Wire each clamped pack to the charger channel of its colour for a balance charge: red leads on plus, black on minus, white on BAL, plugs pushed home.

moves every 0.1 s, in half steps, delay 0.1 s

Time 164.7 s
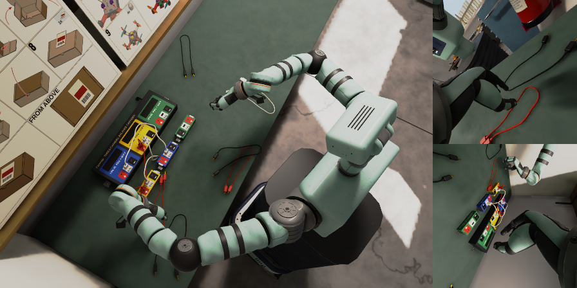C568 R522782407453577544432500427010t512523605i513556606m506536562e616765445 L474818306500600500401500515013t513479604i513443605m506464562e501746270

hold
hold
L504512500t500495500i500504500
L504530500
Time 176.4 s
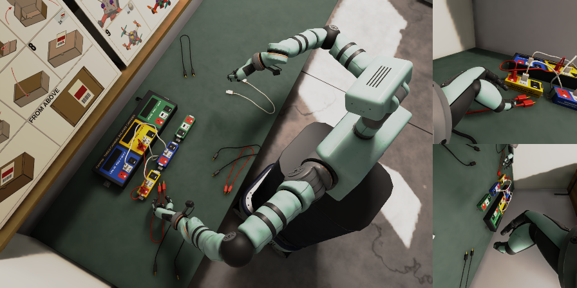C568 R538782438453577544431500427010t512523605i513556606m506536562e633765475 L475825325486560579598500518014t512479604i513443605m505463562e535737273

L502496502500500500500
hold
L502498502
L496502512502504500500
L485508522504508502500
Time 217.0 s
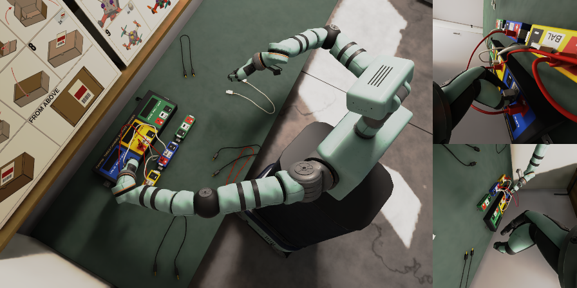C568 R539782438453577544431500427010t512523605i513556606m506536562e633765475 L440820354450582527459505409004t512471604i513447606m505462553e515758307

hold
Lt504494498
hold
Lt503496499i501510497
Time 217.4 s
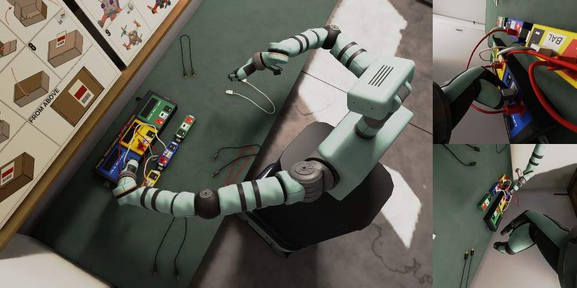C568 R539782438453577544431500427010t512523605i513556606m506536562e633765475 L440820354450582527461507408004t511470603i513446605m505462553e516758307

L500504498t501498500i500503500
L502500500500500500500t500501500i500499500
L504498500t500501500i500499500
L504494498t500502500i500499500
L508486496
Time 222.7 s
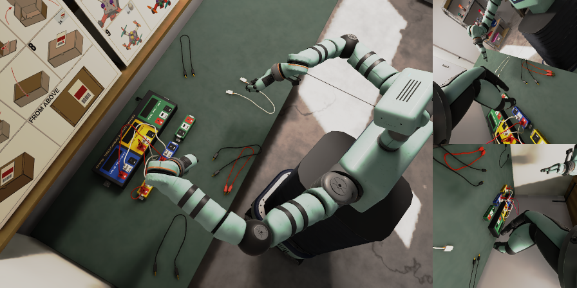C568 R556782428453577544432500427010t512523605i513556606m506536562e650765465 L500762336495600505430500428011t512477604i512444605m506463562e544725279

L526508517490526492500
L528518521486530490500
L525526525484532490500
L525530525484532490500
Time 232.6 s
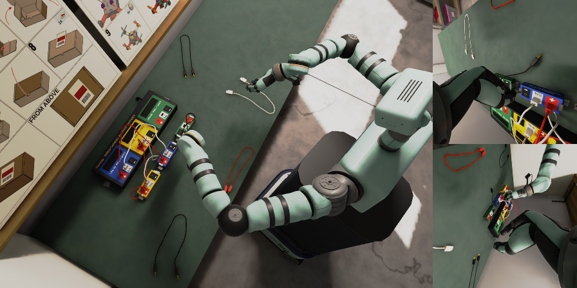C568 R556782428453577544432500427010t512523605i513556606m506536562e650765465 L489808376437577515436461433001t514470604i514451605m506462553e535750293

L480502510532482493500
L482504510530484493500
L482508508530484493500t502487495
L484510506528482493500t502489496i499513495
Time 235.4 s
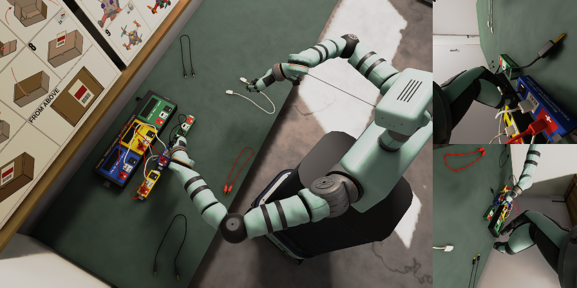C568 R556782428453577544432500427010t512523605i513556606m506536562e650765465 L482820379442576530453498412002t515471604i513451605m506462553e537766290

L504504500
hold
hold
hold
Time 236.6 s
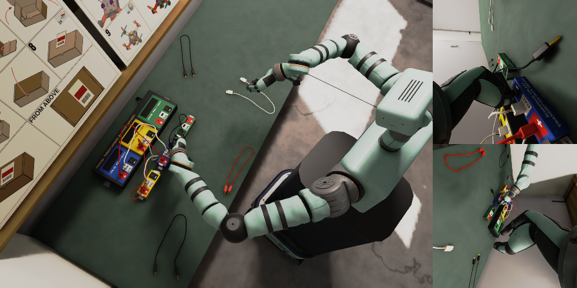C568 R557782428453577544432500427010t512523605i513556606m506536562e650765465 L481823379443577529456502410001t513470604i514450605m506462553e537769291

L498516496504494496500i502515494
L496514496504494498500t503489496i502515494
hold
hold
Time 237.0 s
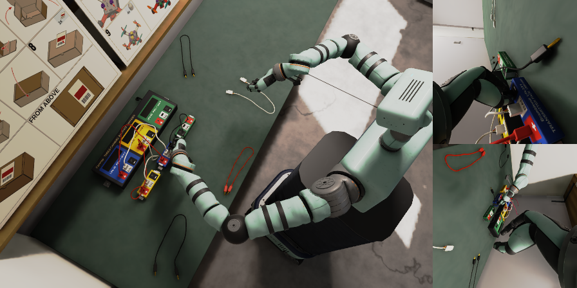C568 R557782428453577544432500427010t512523605i513556606m506536562e650765465 L482824379443576530460506408000t512468603i513449605m506462553e538771290

hold
L500506498t502495499i501508498
L504500500500500500500t500500501i500500501
L502500500t500501500i500499500
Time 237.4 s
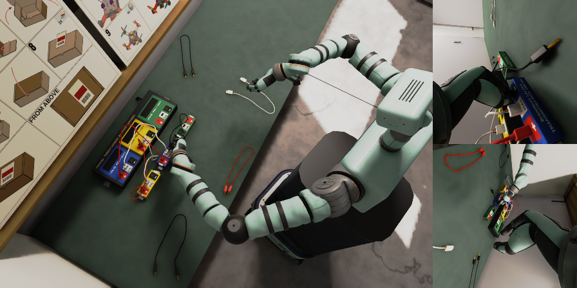C568 R556782428453577544432500427010t512523605i513556606m506536562e650765465 L482824379443577530460506408002t511469604i513449606m506462553e538770290

L502498498t501501499i500499499
L508488496t500501499i500499499
L516478494
L520468490t500501500
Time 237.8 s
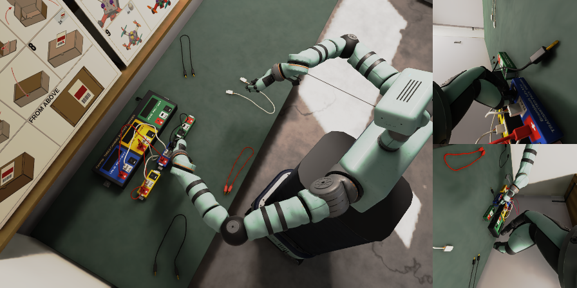C568 R556782428453577544432500427010t512523605i513556606m506536562e650765465 L483823378443577530460506408004t511470603i513446605m506462553e538768288

L522460491
L524452491t501502501m500501502
L524450491t501503501m500501503
L516468494t501503501m500501506
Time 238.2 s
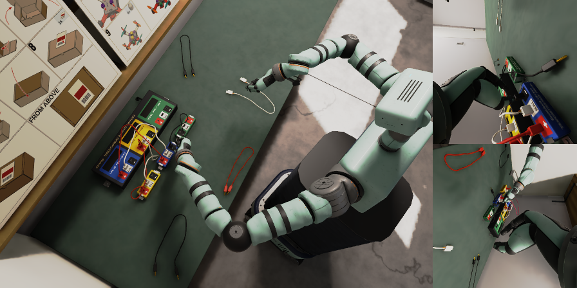C568 R556782428453577544432500427010t512523605i513556606m506536562e650765465 L487814376443577529460506408005t512472604i513446605m506463554e539760283

L508486498m500500504
Lt500502500
Lm499500502
L506496502t500501500
L522490515494504494500
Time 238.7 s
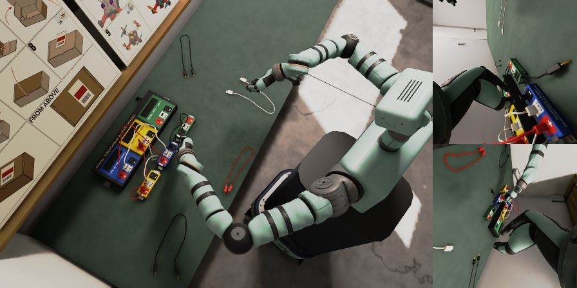C568 R556782428453577544432500427010t512523605i513556606m506536562e650765465 L488812375443577530460506408007t512475604i513446605m505463559e539759282

L541484527490508488500m500500502
L559480537486512484500
L571476546484514482500m500500502
L577474550482516480500m500500502
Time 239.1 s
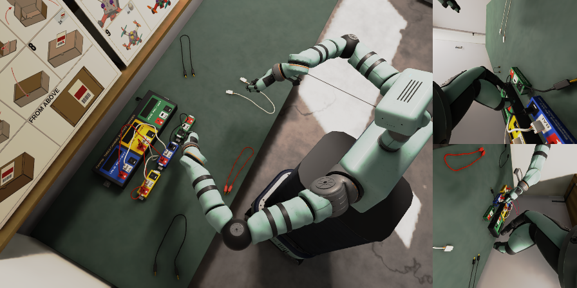C568 R556782428453577544432500427010t512523605i513556606m506536562e650765465 L498810382453584527454503411008t512475604i513446605m505463561e537755288

L577474550483516478500
L579474552483516476500
L579474552483516476500
L577474552483516478500
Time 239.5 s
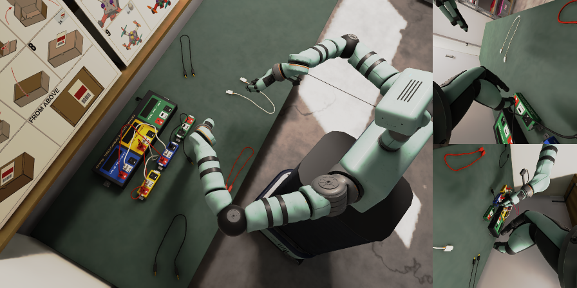C568 R556782428453577544432500427010t512523605i513556606m506536562e650765465 L515805393471594519444500417007t512475604i513446605m505464562e533753299

L575476550482516480500
L567478542486514482500
L555482535488510484500
L543486527490508488500
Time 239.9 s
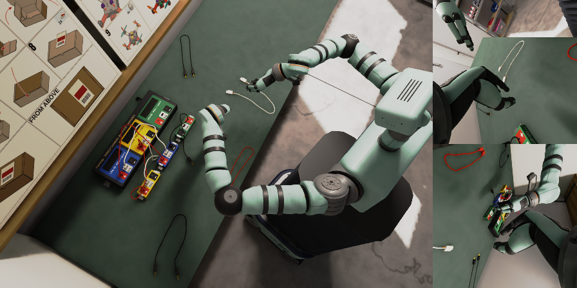C568 R556782428453577544432500427010t512523605i513556606m506536562e650765465 L531801403487599510435499424007t512475604i513446605m505464562e532752312

L532488519494508492500
L518492510496504494500
hold
hold
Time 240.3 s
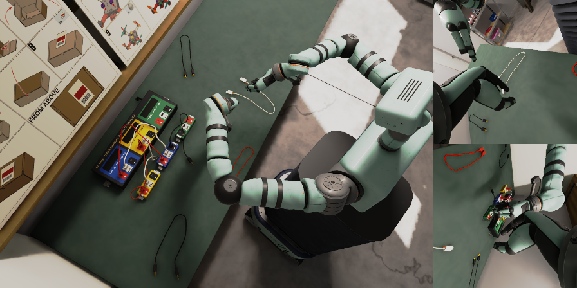C568 R556782428453577544432500427010t512523605i513556606m506536562e650765465 L536799407493600505432500427007t512475604i513446605m505464562e532752317

L504498498
hold
B500501500
L502496500 B502508500
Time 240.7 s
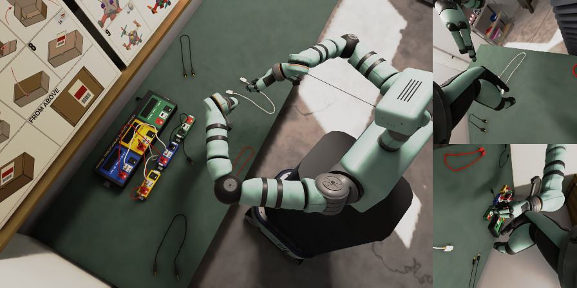C568 R556782428453577544432500427010t512523605i513556606m506536562e650765465 L537799406494600505432500426007t512475604i513446605m505464562e532752317

B506521500
B511535500
B514546500
B515552500
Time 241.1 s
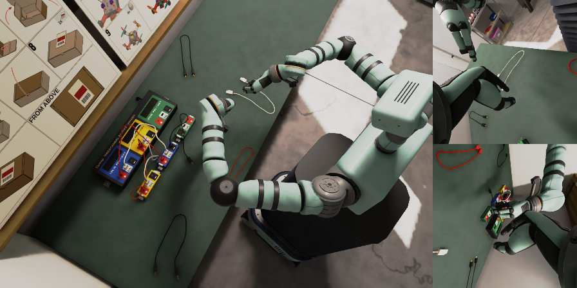C568 R548782423453577543432499427010t512523605i513556606m506536562e637765457 L528799401493600505432499427007t512475604i513446605m505464562e519752309

B516552500
B515548499
B512539499
L514494506500500502500 B508527500
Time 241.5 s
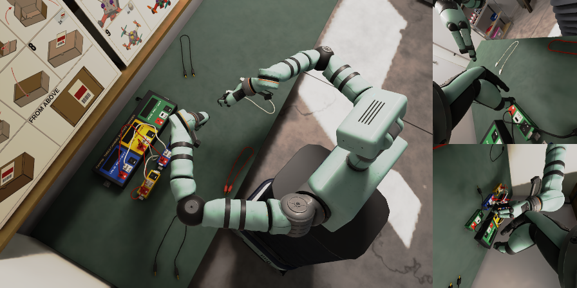C568 R525782409454577544432501427010t512523605i513556606m506536562e619765447 L505800388494600506432500427007t512475604i513446605m505464562e500752299

L512494504 B504513500
hold
hold
hold
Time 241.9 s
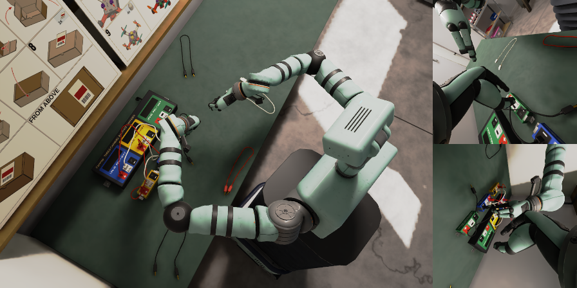C568 R522782408453577544432500427010t512523605i513556606m506536562e616765445 L502799386493600506432500427007t512475604i513446605m505464562e497752297

hold
hold
L494500488494502494500t501504500i500496500
L492502480486506486500
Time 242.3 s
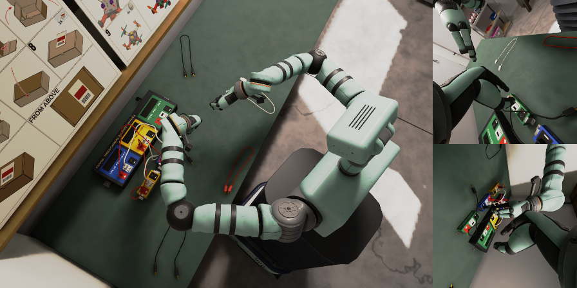C568 R522782408453577544432500427010t512523605i513556606m506536562e616765445 L502799386494600506432500427007t512475604i513446605m505464562e497752297

R506496502 L489512476480508482500t500503500
L487522474476508479500
L485534472475508477500
L485544470475508477500
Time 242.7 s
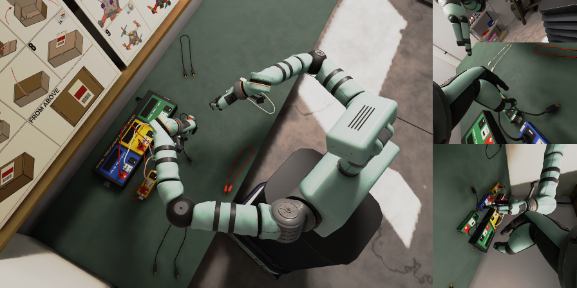C568 R522782408453577544432500427010t512523605i513556606m506536562e616765445 L499804380509599490428500431013t513478604i513443605m505463562e497754302

L487550470476506481500
L491552474480506488500
L496546482486504492500
L498536488492502496500
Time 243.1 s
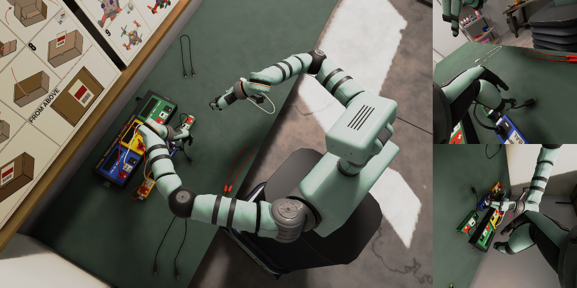C568 R522782408453577544432500427010t512523605i513556606m506536562e616765445 L496816373522594473424499435013t513479604i513443605m505463562e499759309

L500518494
L504504498
L504498498
hold
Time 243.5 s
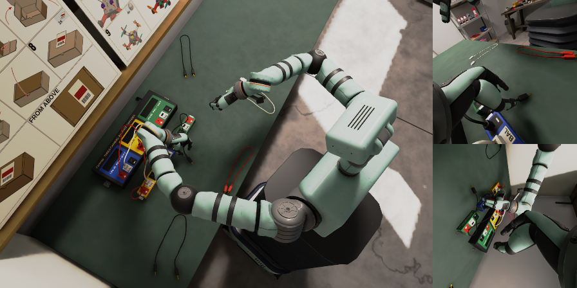C568 R522782408453577544432500427010t512523605i513556606m506536562e616765445 L496820372523593471424498435013t513479604i513443605m505463562e499761310

L504498498
L508510492502500498500
L514524486502500496500
L516530484502500496500
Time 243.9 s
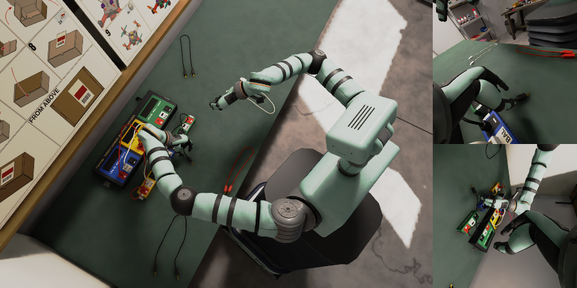C568 R522782408453577544432500427010t512523605i513556606m506536562e616765445 L497823371524593472424500435013t513479604i513443605m505463562e499762308

L514530486504500496500
L512526490502500496500
L510520492
L506516494
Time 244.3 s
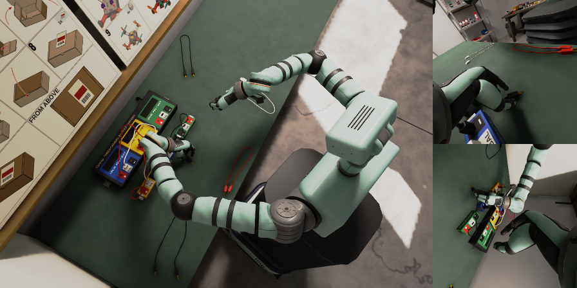C568 R522782408453577544432500427010t512523605i513556606m506536562e616765445 L499829369527592473424503435013t513479604i513443605m505463562e500767307

L504510498
L504504498
hold
hold
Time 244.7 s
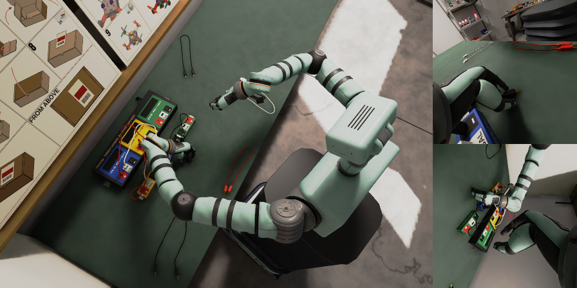C568 R522782408453577544432500427010t512523605i513556606m506536562e616765445 L499831368527592473424503435013t513479604i513443605m505463562e500768307

hold
Lt500495500i500504500
hold
Li500504500
Lt500496500i500504500
Li500504500
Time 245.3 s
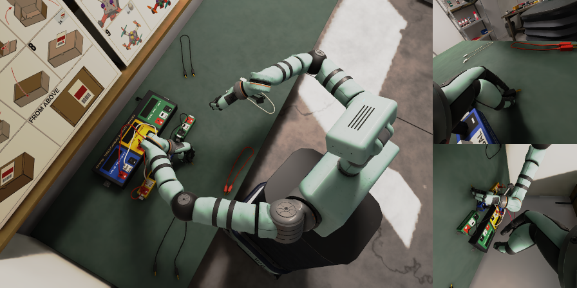C568 R522782408453577544432500427010t512523605i513556606m506536562e616765445 L499831368527592473424503435006t513474604i513446605m505463562e500768307

Lt500497500i500504500
Lt500496500i501504500
Lt500499500i500501500
Lt501494498i501507498m500500499
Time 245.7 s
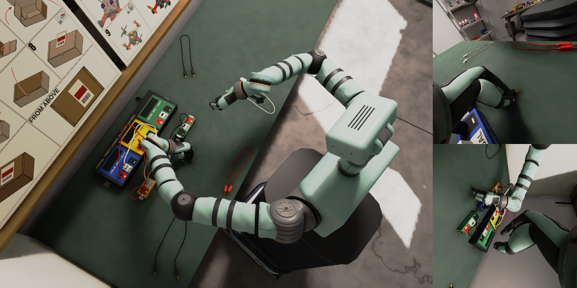C568 R522782408453577544432500427010t512523605i513556606m506536562e616765445 L499831368527592473424503435002t513471605i513449606m505463562e500768307

Lt501487495i502513495m500500497
Lt502484494i503517493
Li503516493m500500497
Lt502484494i503516493m500500497
